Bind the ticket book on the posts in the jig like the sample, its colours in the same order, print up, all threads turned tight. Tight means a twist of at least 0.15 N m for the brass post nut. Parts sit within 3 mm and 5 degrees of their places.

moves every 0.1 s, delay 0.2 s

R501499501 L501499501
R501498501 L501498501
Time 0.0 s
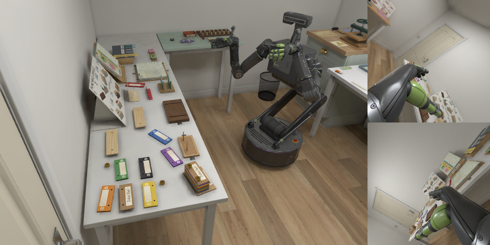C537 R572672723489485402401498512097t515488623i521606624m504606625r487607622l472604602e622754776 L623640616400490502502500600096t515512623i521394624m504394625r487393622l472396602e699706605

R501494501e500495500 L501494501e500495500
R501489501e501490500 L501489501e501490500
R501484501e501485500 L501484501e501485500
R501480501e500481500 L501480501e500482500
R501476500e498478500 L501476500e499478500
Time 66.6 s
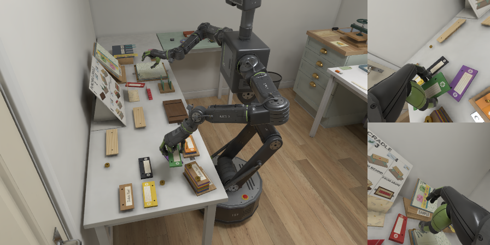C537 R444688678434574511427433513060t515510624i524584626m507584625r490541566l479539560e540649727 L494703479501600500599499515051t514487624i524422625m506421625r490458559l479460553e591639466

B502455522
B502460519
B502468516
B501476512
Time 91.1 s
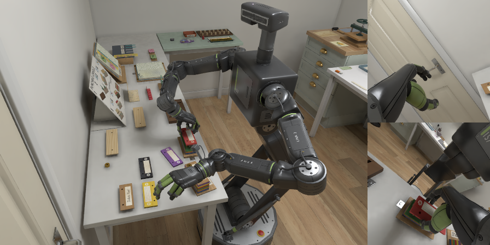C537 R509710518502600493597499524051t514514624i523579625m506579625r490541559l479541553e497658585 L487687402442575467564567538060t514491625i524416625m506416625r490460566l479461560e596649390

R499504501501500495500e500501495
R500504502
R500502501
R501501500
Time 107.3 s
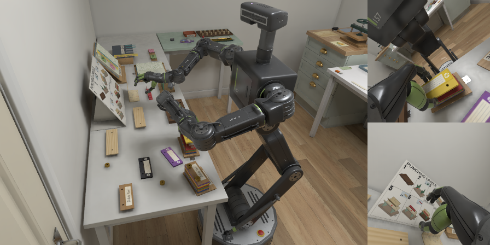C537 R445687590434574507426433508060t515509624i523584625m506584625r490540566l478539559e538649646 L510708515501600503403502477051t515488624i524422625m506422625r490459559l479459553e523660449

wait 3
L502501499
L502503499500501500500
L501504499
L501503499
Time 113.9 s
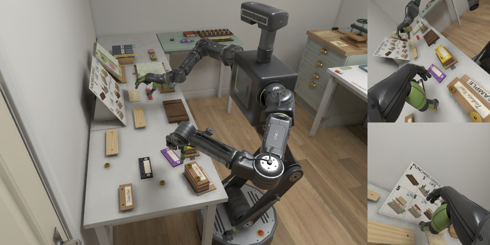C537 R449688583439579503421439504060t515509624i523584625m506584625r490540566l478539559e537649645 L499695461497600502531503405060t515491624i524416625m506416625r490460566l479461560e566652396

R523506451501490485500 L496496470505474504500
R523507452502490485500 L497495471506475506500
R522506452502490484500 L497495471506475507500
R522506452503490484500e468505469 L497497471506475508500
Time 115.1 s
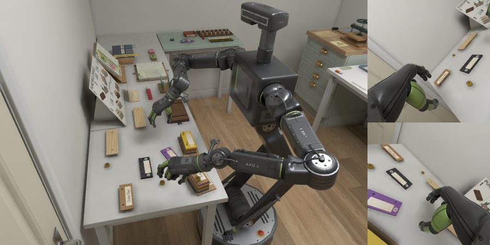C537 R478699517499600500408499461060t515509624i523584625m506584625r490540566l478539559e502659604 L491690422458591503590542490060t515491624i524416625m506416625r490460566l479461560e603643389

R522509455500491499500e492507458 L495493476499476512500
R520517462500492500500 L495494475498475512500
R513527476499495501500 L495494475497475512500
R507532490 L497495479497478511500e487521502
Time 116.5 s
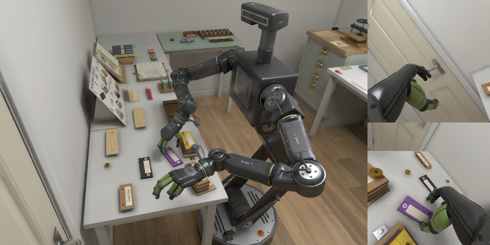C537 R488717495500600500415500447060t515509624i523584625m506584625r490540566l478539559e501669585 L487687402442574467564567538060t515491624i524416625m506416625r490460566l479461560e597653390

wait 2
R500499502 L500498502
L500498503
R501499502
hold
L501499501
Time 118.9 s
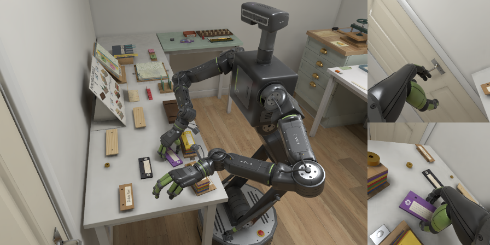C537 R488727495500600500414500449053t514512624i524580625m506580625r490540566l478539559e503673586 L486687403442574467564567537060t515491624i524416625m506416625r490460566l479461560e596653390

Rt501500500i500495500m500501500
Rt501503500i499499500m500499500
Rt501507500i499498500m500498500r500500497l501500498
hold
Ri500497500r500500497l501500497
Rm500497500r500500497
Rl500500498
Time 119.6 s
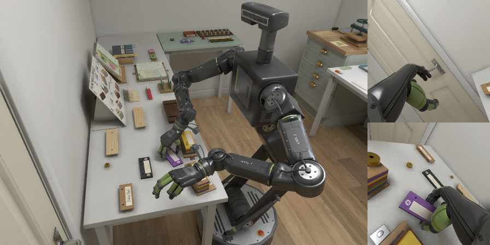C537 R488727495500600500414500449052t515513624i524579625m506579625r491540564l479539558e503673586 L486687403442574467564567537060t515491624i524416625m506416625r490460566l479461560e596653390

Rr499500497l500501498
R501500502
R501496502
R501490501t500506500r500501499l500501499
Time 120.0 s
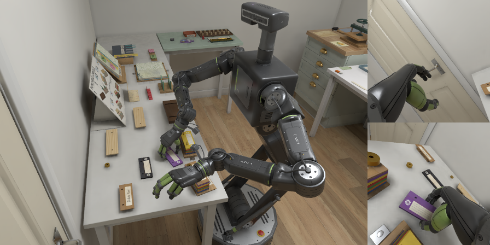C537 R488727495500600500414500449051t515513624i524579625m506579625r490540561l479540555e503673586 L486687403442574467564567537060t515491624i524416625m506416625r490460566l479461560e596653390

R500484501
R501478501
R501471502
R501465503500501500500
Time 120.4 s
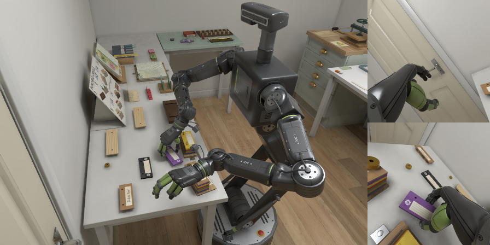C537 R488724495501600500414501449051t515513625i524579626m506579625r490541559l478541554e502672586 L486687403442574467564567537060t515491624i524416625m506416625r490460566l479461560e596653390

R501462506500502500500e492480501
R503465515500505500500
R505473528500509500500
R507484539500513500500
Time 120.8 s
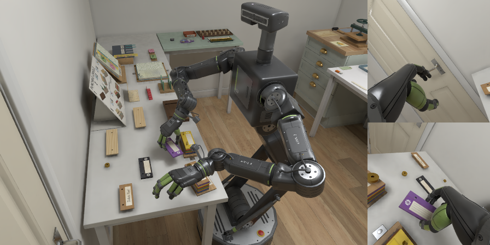C537 R488710496501600500413501450051t515513625i524579626m506579625r490541559l478541554e499666586 L486687403442574467564567537060t515491624i524416625m506416625r490460566l479461560e596653390

R507493546500515500500
R507499542500514500500e507500526
R506501534501512500500e506500520
R504500523501508500500e504499513
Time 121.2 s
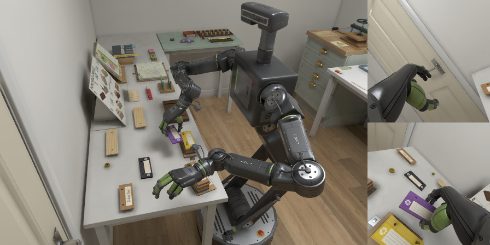C537 R491703514500600500405500469051t515513625i524579626m506579625r490541559l478541554e501663599 L486687403442574467564567537060t515491624i524416625m506416625r490460566l479461560e596653390

R502500510
hold
hold
hold
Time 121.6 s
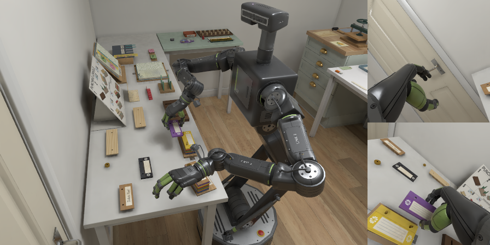C537 R492703521500600500402500478051t515513625i524579626m506579625r490541559l478541554e503663602 L486687403442574467564567537060t515491624i524416625m506416625r490460566l479461560e596653390

hold
R509499498500501501500
R518500495
R527501490499500501500
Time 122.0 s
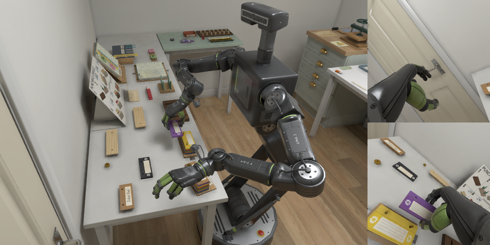C537 R493703521500600501402500478051t515513625i524579626m506579625r490541559l478541554e502663602 L486687403442574467564567537060t515491624i524416625m506416625r490460566l479461560e596653390

R531502488499501501500
R530504489499501501500
R524506492e497503480
R515507497500500501500e496496487
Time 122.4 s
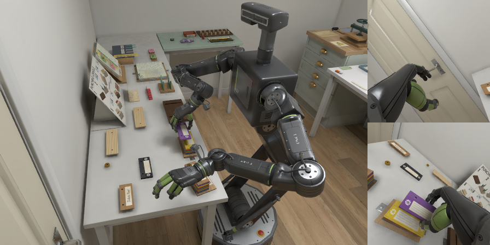C537 R504704516498600500402498479051t515513625i524579626m506579625r490541559l478541554e501667594 L486687402442574467564567537060t515491624i524416625m506416625r490460566l479461560e596653390

R505506500e497494495
hold
R500500501
hold
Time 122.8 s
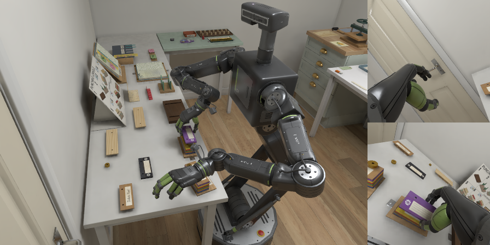C537 R509707514497600500402497480051t515513625i524579626m506579625r490541559l478541554e500667588 L486687403442574467564567537060t515491624i524416625m506416625r490460566l479461560e596653390

hold
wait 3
R501502502
R501504502t499506499m500497499
R501504502
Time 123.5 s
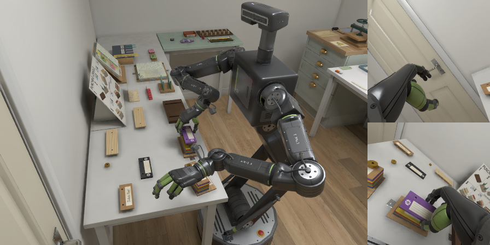C537 R509707514497600500402497480051t515513625i524579626m506579625r490541559l478541554e500667588 L486687403442574467564567537060t515491624i524416625m506416625r490460566l479461560e596653390

R501502501
R501502501
R501502501
R501503501
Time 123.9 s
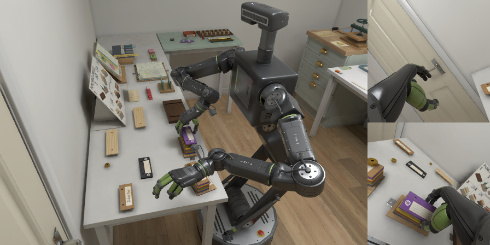C537 R509709514497600500402497480051t514513624i524578626m506579625r490541559l478541554e501668588 L486687403442574467564567537060t515491624i524416625m506416625r490460566l479461560e596653390

R501503501
R501502501
hold
hold
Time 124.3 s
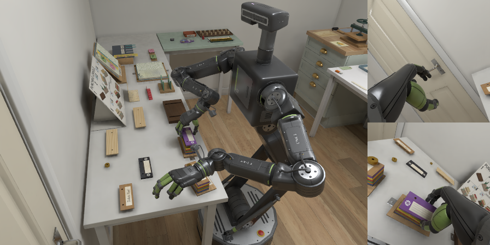C537 R509711514497600500402497480051t514513624i524578626m506579625r490541559l478541554e501669588 L486687403442574467564567537060t515491624i524416625m506416625r490460566l479461560e596653390

hold
Rt501507500
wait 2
R502502502497501503500
R503504503495501506500
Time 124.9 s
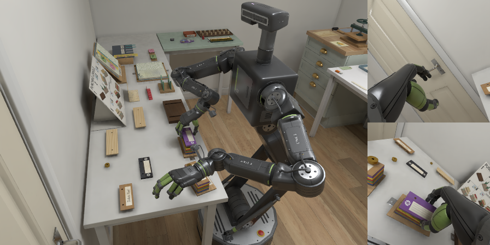C537 R509711514497600500402497480051t514513624i524578626m506579625r490541559l478541554e501669589 L486687403442574467564567537060t515491624i524416625m506416625r490460566l479461560e596653390

R502505503496501505500
R501504502
R501503500
R501501499
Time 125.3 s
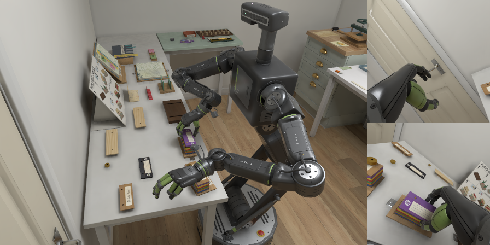C537 R509713515491599495402490481051t514513625i524578626m506579625r490541559l478541554e502671590 L486687403442574467564567537060t515491624i524416625m506416625r490460566l479461560e596653390

R501500499
R501500500500500499500
R500502501501500496500
R498504502502500494500t501505500m500498500
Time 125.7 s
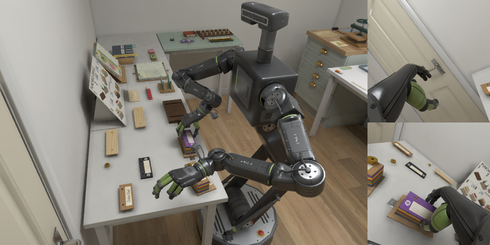C537 R509714514491599495402490481051t514513625i524578626m506579625r490541559l478541554e503672589 L486687403442574467564567537060t515491624i524416625m506416625r490460566l479461560e596653390

R499503502501500495500t500502500i500499500m500499500
Rt500499500i500501500m500501500
Rt500497500i500503500m500503500
Rt500496500i500505500m500505500
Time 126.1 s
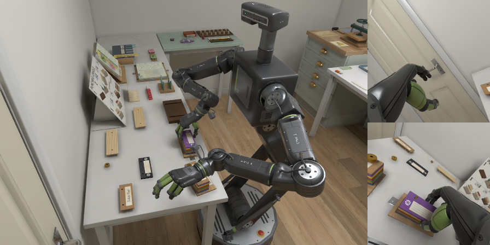C537 R509715514498600497402498481052t514513625i524579626m506579625r490541559l478541554e503672591 L486687402442574467564567537060t515491624i524416625m506416625r490460566l479461560e596653391

hold
Ri500503500r500500502l500500502
Rt501500500r500500503
Rr500500504l501498503
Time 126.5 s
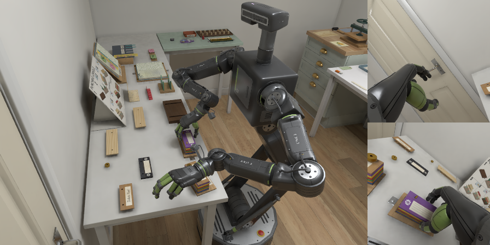C537 R509715514498600497402498481060t514509625i524584626m506584625r490541559l478541554e503672591 L486687403442574467564567537060t515491624i524416625m506416625r490460566l479461560e596653391

Rl501498503
Rr500500502l501499503
Rr500500502l500500502
hold
R501497501r500499501l500500501
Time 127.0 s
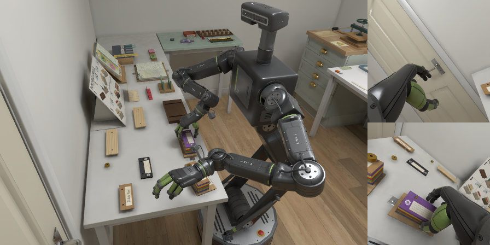C537 R509715514498600497402498481061t515509625i524584626m506584625r490541564l479539558e503672591 L486687403442574467564567537060t515491624i524416625m506416625r490460566l479461560e596653390

R501489501r500499501e496493497
R500479502e493487497
R496470505500500501500
R490466511500501502500e491473508
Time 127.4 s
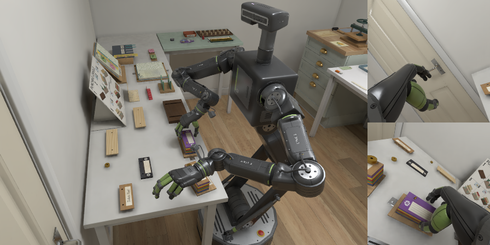C537 R509712514498600497402498481061t515509625i524584626m506584625r490540566l479539559e502670590 L486687403442574467564567537060t515491624i524416625m506416625r490460566l479461560e596653390

R478475522500502503500e495467526
R468485531499503504500e504474543 L499499502500500499500
R463491535499504505500e511482548 L493501506502501496500
R463492536499505506500e515486546 L485503510504503492500
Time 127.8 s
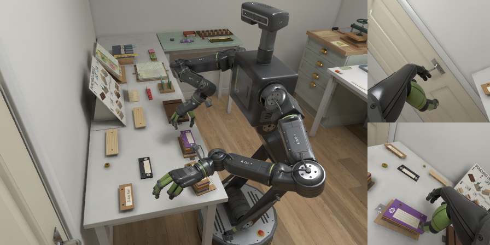C537 R502701521495600497402494483061t515509625i524584626m506584625r490540566l479539560e499660595 L486687402442574467564567537060t515491624i524416625m506416625r490460566l479461560e596653390

R464492536499505508500e518488543 L477506514506505488500
R465492536499504510500e522493541 L471508517508506485500
R466492537499504511500e526498538 L468509519509506484500
R467492538499504512500e527496536 L468509520508506484500
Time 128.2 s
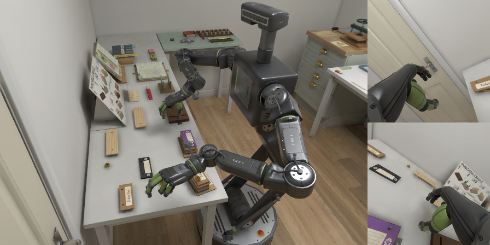C537 R486697536484599496402484490061t515509625i524584626m506584625r490540566l479539560e506653615 L479690407452584475575555538060t515491624i524416625m506416625r490460566l479461560e590656391

R469492538500505513500e525494532 L468509520507507484500
R469492539500505513500e525493528 L468509520507507483500
R471492539500505513500e525493525 L469509520507507483500
R471492540500505513500 L467509521507507483500
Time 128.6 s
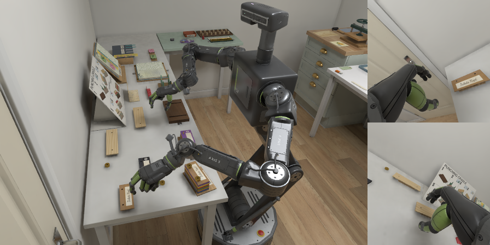C537 R470694553467594497406467496061t515509625i524584626m506584625r490540566l479539560e517651631 L465695416472595488589530535060t515491624i524416625m506416625r490460566l479461560e573659396

R472492540500504513500 L464510522506507484500
R472492541500504513500 L463513523504508487500
R473492541500505514500 L470521519502507492500
R475492540500505514500 L480528513501504498500
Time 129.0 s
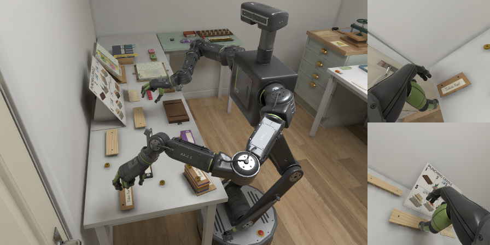C537 R457691571449586501414449502061t515509625i524584626m506584625r490540566l479539560e529648641 L450700426496600499596504527060t515491624i524416625m506416625r490460566l479461560e552659406

R481493534501504511500 L491529505
R488494524501503508500 L499523500499500501500
R494496512 L502513498
R498498503
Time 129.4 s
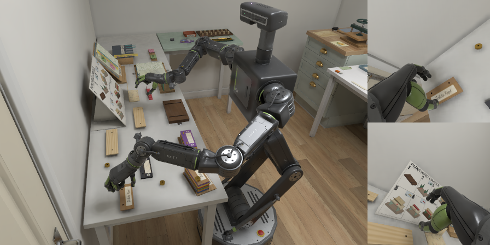C537 R446687589434575506425434507061t515509625i524584626m506584625r490540566l479539560e538646646 L443712431501600500598499522060t515491624i524416625m506416625r490460566l479461560e541662417

R500498500
hold
hold
hold
hold
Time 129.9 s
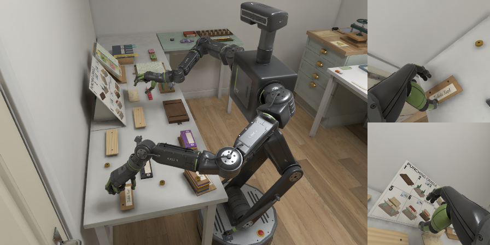C537 R445687590434575506426433507061t515509625i524584626m506584625r490540566l479539560e538646646 L443714431500600499598500522060t515491624i524416625m506416625r490460566l479461560e541663417

R502499498500500501500 L502499499
L502499498
hold
R501498499
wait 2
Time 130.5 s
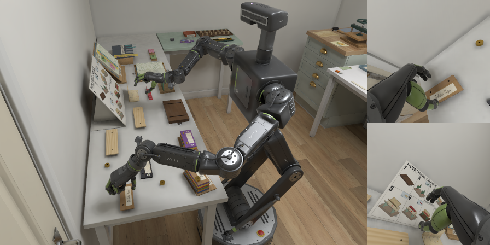C537 R445687589433574506426433507061t515509625i524584626m506584625r490540566l479539560e538647646 L443714430500600499598500522060t515491624i524416625m506416625r490460566l479461560e542663417

L503508501501500500500
L505517501
L505522501501501500500e501507502
L503521501
L502516500500500500500
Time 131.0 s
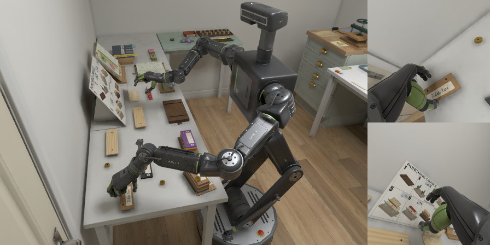C537 R445687589433574506426433507061t515509625i524584626m506584625r490540566l479539560e538647646 L444719431500600500598500522060t515491624i524416625m506416625r490460566l479461560e542665417

L501510500
L501505499
L502504499
hold
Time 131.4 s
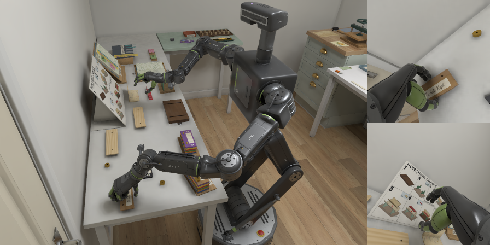C537 R445687589433574506426433507061t515509625i524584626m506584625r490540566l479539560e538646646 L444725431501600500598499521060t515491624i524416625m506416625r490460566l479461560e543667418

hold
Lt500494500i499505500m500505500
hold
Li500505500m500505500
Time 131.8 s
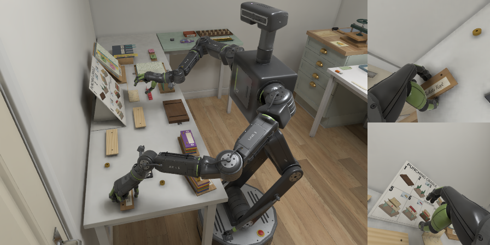C537 R445687589433574506426433507061t515509625i524584626m506584625r490540566l479539560e538646646 L445726431501600500598499521060t515491624i524416625m506416625r490460566l479461560e543668418

L501499500t500501500i500505500m500505500
Lt501500500i500501500m500501500
Lt501494500i500501500m500501500r500499499l500500499
Lt501492500r500500497l500500497
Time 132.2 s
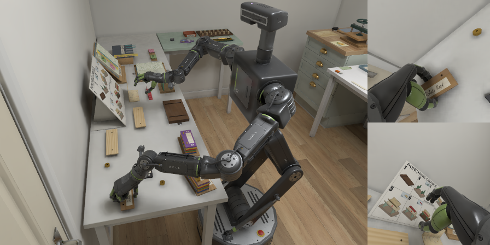C537 R445687589433574506426433507061t515509625i524584626m506584625r490540566l479539560e538646646 L445726431501600500598499521052t515489624i524422625m506422626r490460566l479461560e543668418

Lt500492500i500502500m500502500
Li500503500m500504499r500500497l500500497
Lr500500497
Ll500500498
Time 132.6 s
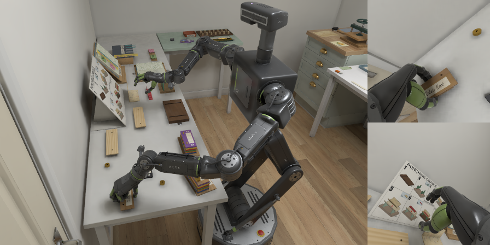C537 R445687589433574506426433507061t515509625i524584626m506584625r490540566l479539560e538646646 L445726431501600500598499521051t515486625i524420626m506420626r490460563l479461557e543668418

Lr500499498l500499498
L501497500
L501494500
L501488499r499499499l500500499
L502482499
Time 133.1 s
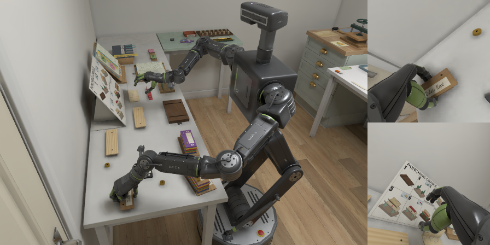C537 R445687589433574506426433507061t515509625i524584626m506584625r490540566l479539560e538646646 L445726431501600500598499521051t515486625i524421626m507421625r490459560l478460554e543668418

L502471500
L502462501
L506458506
L512461512e503485491
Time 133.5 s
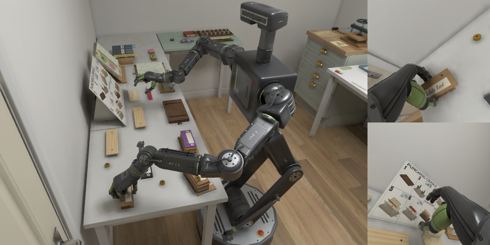C537 R445687589433574506426433507061t515509625i524584626m506584625r490540566l479539560e538646646 L445719431501600501598499521051t515486625i524421626m507421625r490458559l478460554e543665416

L520473523e506489490
L527486532e508498492
L531496538
L531499539500500500500
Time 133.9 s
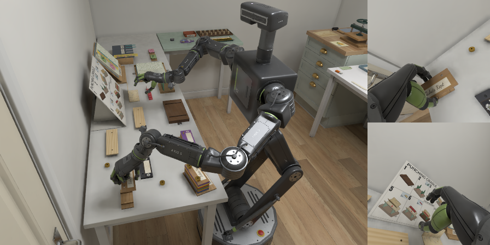C537 R445687589433574506426433507061t515509625i524584626m506584625r490540566l479539560e538647646 L451703439500600501598500521051t515486625i524421626m507421625r490458559l478460553e545659411

L531500539
L531500538
L531500539500500500500
L531500539
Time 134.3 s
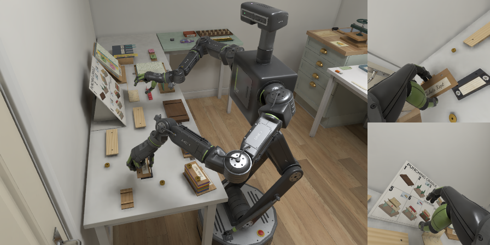C537 R445687589433574506426433507061t515509625i524584626m506584625r490540566l479539560e538647646 L462702453500600501598500521051t515486625i524421626m507421625r490458559l478460553e547662411

L531500539e492506510
L531500539e489505513
L530500538499500500500e488507515
L531501539e486509519
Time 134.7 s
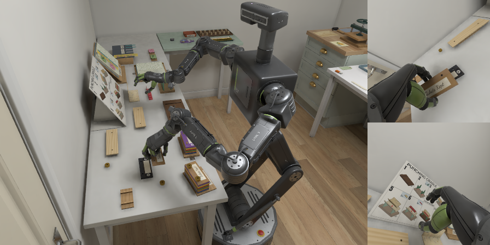C537 R445687589433574506426433507061t515509625i524584626m506584625r490540566l479539560e538647646 L478702472500600501598500521051t515486625i524421626m507421625r490458559l478460553e545666415

L531500538
L531500537
L526500531
L519499523
